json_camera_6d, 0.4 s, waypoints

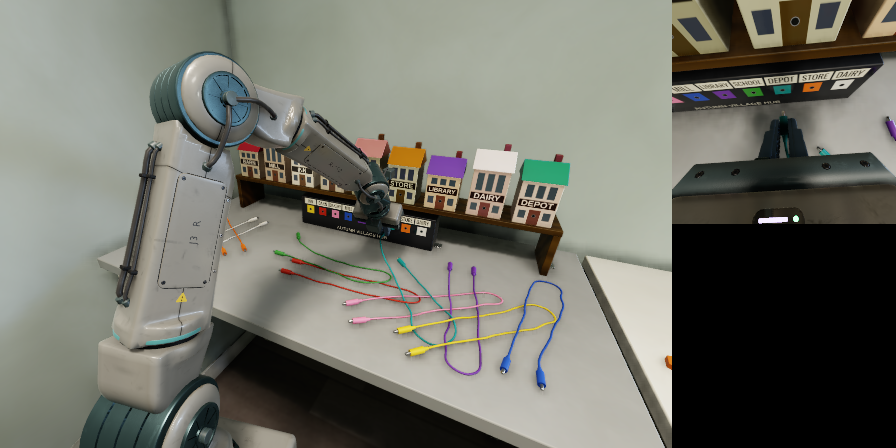R 129 16 812, 27 45 85, 90 19 -39, 10. Base. Camera 430, 1 -90 -43
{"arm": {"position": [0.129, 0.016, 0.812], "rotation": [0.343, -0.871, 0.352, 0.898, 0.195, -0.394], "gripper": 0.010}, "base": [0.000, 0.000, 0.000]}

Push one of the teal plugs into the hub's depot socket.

{"arm": {"position": [0.135, 0.012, 0.820], "rotation": [0.343, -0.871, 0.352, 0.898, 0.195, -0.394], "gripper": 0.000}, "base": [0.000, 0.000, 0.000]}
